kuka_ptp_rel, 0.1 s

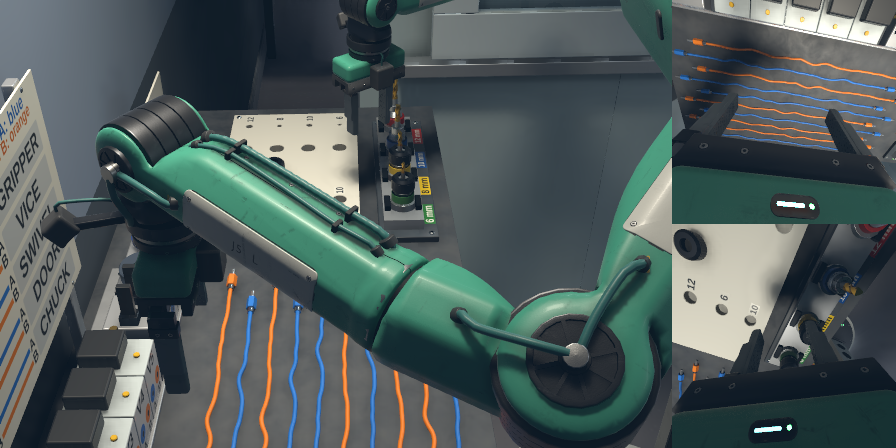R joints 9 51 -31 115 47 -91 94, 431 -340 997, 1 -1 -100, -82 -57 0, 53. L joints 49 41 -49 92 60 -100 37, 619 296 1117, 0 0 -100, 0 -100 0, 110. Torso joints 902. Base. Camera 456 890 1676, 2 -81 -59, -100 -1 -2

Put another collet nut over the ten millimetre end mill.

R: PTP_REL {A1 3.15, A2 -1.02, A3 -2.11, A4 -4.05, A5 0.28, A6 0.99, A7 -8.56}
L: PTP_REL {A1 -0.03, A2 0.05, A3 0.02, A4 0.09, A5 0.01, A6 0.00, A7 0.03}
